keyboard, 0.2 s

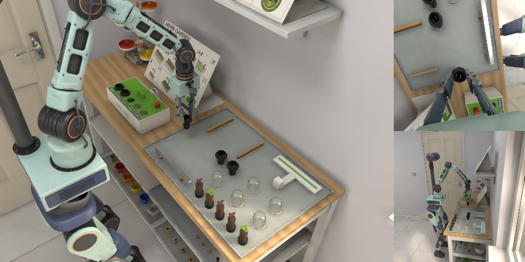R -43 916 1110, 1 100 0, -80 1 -59, 35. Base. Camera 1058, 0 67 74, 100 0 0

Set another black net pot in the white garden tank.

> a37 r11 w28 x3
